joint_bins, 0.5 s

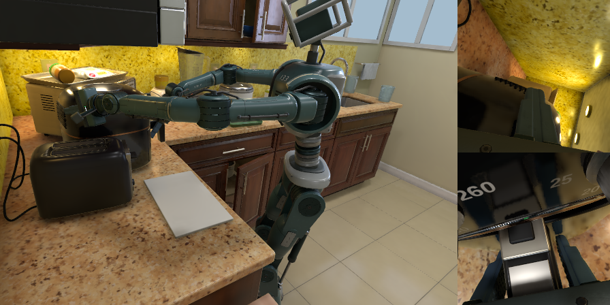R joints 88 16 -101 65 -92 44 -171, 648 -5 103, 42 38 -82, 68 -74 0, 52. L joints 90 35 -97 52 -91 12 -87, 798 269 261, 92 -26 -29, 27 -12 95, 0. Torso joints 488. Base. Camera 215 1058 549, 7 -90 -42, -99 -11 8

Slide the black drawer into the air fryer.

134 146 128 157 118 119 144 120 140 152 121 158 113 136 149 0 128 128 128 128
